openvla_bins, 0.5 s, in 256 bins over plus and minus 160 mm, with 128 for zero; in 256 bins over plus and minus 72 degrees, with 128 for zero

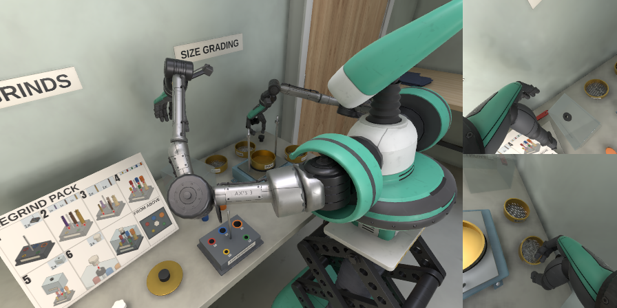R 126 -106 1179, 24 84 49, -94 7 34, 26, tips 15 26 124, 24 67 125, 7 67 125, -10 41 66, -21 39 60. L -178 -105 826, 6 83 56, 63 41 -66, 96, tips 15 12 123, 21 -106 124, 4 -106 125, -13 -107 122, -28 -104 102. Base. Camera 712, -5 -82 -56

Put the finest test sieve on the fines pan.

58 156 162 128 108 124 69 128 128 128 128 128 128 128 128 128 128 128 128 128 128 128 128 128 128 128 128 128 255 128 128 128 128 128 128 128 128 128 128 128 128 128 128 128 128 128 128
